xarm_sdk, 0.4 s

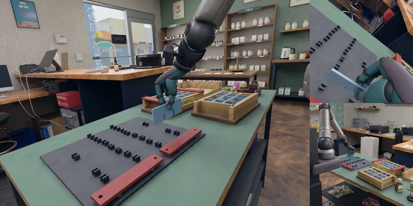R 498 177 133, -1 0 -100, 100 -8 -1, 0, tips 15 39 124, 24 54 126, 6 54 125, -10 41 59, -20 38 56. Base. Camera 178 621 291, 62 -74 -26, -78 -63 -8
arm.set_servo_cartesian([497.6, 177.4, 132.8, -179.7, 0.2, 85.4])
arm.set_gripper_position(4)
arm.move_thumb(14.9, 38.6, 124.2)
arm.move_index(24.1, 53.8, 125.6)
arm.move_middle(6.4, 54.2, 125.3)
arm.move_ring(-9.6, 41.0, 58.6)
arm.move_little(-20.2, 37.7, 56.2)
base.move(0.0, 0.0, 0.0)

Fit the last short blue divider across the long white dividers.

arm.set_servo_cartesian([491.0, 139.0, 162.9, -179.7, 0.1, 76.2])
arm.set_gripper_position(0)
arm.move_thumb(15.9, 50.4, 120.3)
arm.move_index(22.6, 47.7, 123.4)
arm.move_middle(5.5, 47.7, 122.3)
arm.move_ring(-9.8, 41.2, 58.2)
arm.move_little(-19.6, 37.6, 56.3)
base.move(0.1, 0.0, 0.0)
